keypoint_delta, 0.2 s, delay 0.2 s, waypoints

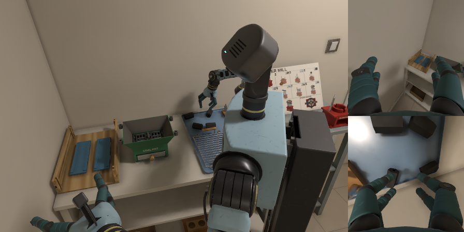R 153 796 1340, -25 96 14, -97 -25 -2, 44, tips 19 -30 131, 19 30 131, -19 30 131, -19 -30 131. L -225 406 318, -69 21 69, 69 -6 72, 112, tips 19 66 131, 19 -66 131, -19 -66 131, -19 66 131. Base. Camera 897, -3 54 84, 100 6 0

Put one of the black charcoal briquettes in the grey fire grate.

R526523532496501470509503503i500500500m500500500r500499500 L500500500 B500500500
